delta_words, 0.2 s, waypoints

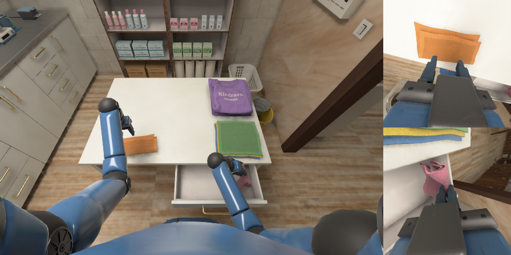R 264 818 284, 71 71 0, 71 -71 0, 9. L -344 720 466, 0 100 6, 99 -1 13, 49. Base. Head 0 55. Camera 1662, 0 82 57, 100 0 0

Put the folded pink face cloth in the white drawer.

R right 8 down 2 tipaway 0 close 4 L right 0 tipaway 0
